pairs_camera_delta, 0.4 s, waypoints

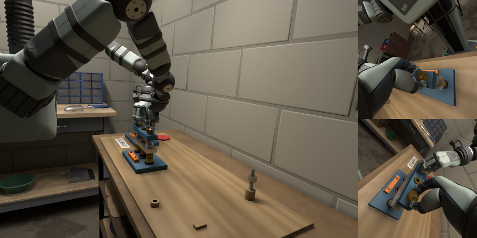R -100 38 789, -6 98 19, -32 -20 93, 19, tips 11 23 104, 21 56 105, 5 54 104, -9 36 47. L -161 12 901, -5 98 19, 27 -17 95, 19, tips 15 -24 104, 18 -58 105, 4 -54 105, -9 -36 47. Base. Camera 353, 6 -98 -19

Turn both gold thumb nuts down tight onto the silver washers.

R: position x=-1 y=+0 z=-1 rotation rx=-0.7 ry=+14.4 rz=+2.9 grip=-15 thumb thumb_x=+8 thumb_y=+31 thumb_z=-14 index index_x=-3 index_y=-18 index_z=-7 middle middle_x=+0 middle_y=-11 middle_z=-5 ring ring_x=+0 ring_y=+0 ring_z=+0 | L: position x=-3 y=+1 z=-1 rotation rx=-0.2 ry=+14.2 rz=+3.2 grip=-15 thumb thumb_x=-2 thumb_y=-31 thumb_z=-15 index index_x=-1 index_y=+19 index_z=-6 middle middle_x=+1 middle_y=+14 middle_z=-7 ring ring_x=+0 ring_y=-1 ring_z=+0 | base forward=+0 left=+0 turn_left=+0.0
